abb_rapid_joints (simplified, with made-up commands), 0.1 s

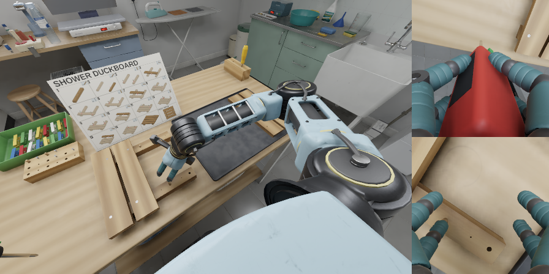R joints 74 50 -90 133 -123 73 -39, 395 -81 74, 31 22 -92, 57 -82 -1, 77, tips 18 -47 131, 19 47 131, -19 47 131, -19 -47 131. L joints 106 79 -78 132 -69 108 -22, 328 279 262, 0 0 -100, 20 -98 0, 15, tips 22 15 128, 19 -16 130, -19 -15 129, -19 18 130. Torso joints 741. Base. Head -34 52. Camera 116 -41 555, 52 -35 -78, -56 -83 0
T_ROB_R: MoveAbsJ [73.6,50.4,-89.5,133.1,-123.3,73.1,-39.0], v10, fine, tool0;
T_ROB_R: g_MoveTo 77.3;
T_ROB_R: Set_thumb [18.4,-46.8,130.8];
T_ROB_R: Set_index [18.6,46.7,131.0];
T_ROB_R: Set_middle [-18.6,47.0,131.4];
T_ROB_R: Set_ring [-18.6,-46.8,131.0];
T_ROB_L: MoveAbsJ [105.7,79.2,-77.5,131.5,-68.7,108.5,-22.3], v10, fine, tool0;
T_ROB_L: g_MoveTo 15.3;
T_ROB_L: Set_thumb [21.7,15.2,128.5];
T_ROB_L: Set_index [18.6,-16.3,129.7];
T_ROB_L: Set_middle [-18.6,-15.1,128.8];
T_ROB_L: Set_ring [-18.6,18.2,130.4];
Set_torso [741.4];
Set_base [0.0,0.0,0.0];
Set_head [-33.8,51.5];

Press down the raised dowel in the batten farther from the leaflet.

T_ROB_R: MoveAbsJ [72.1,49.8,-90.8,131.7,-125.8,71.9,-39.0], v60, fine, tool0;
T_ROB_R: g_MoveTo 77.5;
T_ROB_R: Set_thumb [18.4,-47.5,131.5];
T_ROB_R: Set_index [18.6,47.5,131.6];
T_ROB_R: Set_middle [-18.6,47.4,131.4];
T_ROB_R: Set_ring [-18.6,-47.4,131.6];
T_ROB_L: MoveAbsJ [105.7,79.0,-77.5,131.2,-68.7,108.6,-22.3], v20, fine, tool0;
T_ROB_L: g_MoveTo 0.5;
T_ROB_L: Set_thumb [18.6,-14.8,109.5];
T_ROB_L: Set_index [16.6,26.7,97.7];
T_ROB_L: Set_middle [-20.6,29.0,90.8];
T_ROB_L: Set_ring [-20.6,-26.8,98.4];
